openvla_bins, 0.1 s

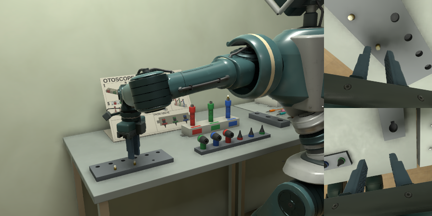R 519 -53 1310, 6 97 24, 89 -16 42, 40. L -96 154 1000, 5 97 25, 43 -24 87, 26. Base. Camera 1248, -5 -97 -24

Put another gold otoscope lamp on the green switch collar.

128 128 128 128 128 128 92 128 134 130 128 128 128 59 128 128 128
